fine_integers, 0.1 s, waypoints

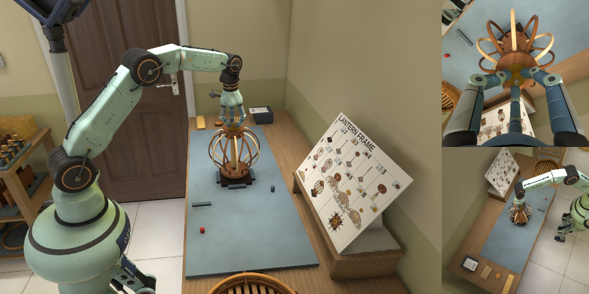R 519 326 301, 2 0 -100, 90 43 2, 23, tips 0 -16 146, 17 9 146, -20 11 146. Base. Camera 408 -765 851, 4 85 -52, 100 -8 -5
51866,32640,30142,16649,26387,174,2270,0,-1598,14582,1731,883,14645,-1965,1125,14605,0,0,0

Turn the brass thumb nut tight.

51885,32758,30157,24511,19262,55,838,0,-200,13882,-614,120,13444,-40,-17,13560,3,-7,0
